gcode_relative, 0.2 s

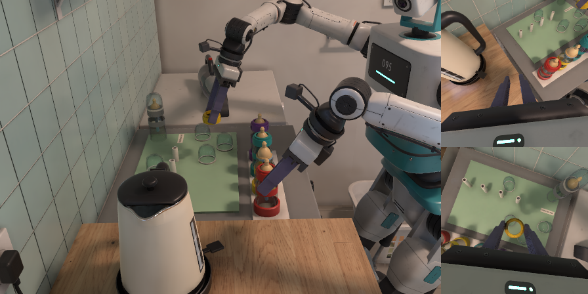R 600 -160 153, 34 0 -94, 0 -100 1, 53. L 541 285 182, 47 -33 -82, -58 -82 0, 26. Base. Camera 738 1024 679, -12 -87 -47, -99 16 -4

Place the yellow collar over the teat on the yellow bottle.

T1 G91 G1 X-21.8 Y40.8 Z7.1 A-0.1 B0.2 C1.7 S43.1
